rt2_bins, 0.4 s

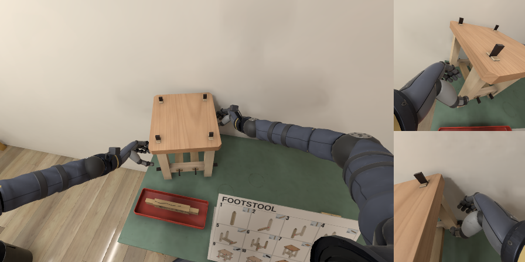R 685 -220 194, 36 67 -65, 88 -47 0, 54, tips 15 13 124, 21 81 125, 4 81 125, -12 82 122, -28 84 109. L 548 86 193, -10 -75 -66, -99 13 0, 54, tips 15 -12 124, 21 -81 125, 4 -81 126, -13 -82 122, -27 -84 109. Base. Head -11 51. Camera 125 -15 835, 62 -13 -77, -20 -98 0

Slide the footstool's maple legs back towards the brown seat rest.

0 142 133 123 127 128 129 113 128 128 128 128 128 128 128 128 128 128 128 128 128 128 128 128 128 128 128 128 128 111 128 128 128 128 128 128 128 128 128 128 128 128 128 128 128 128 128 128 128 128
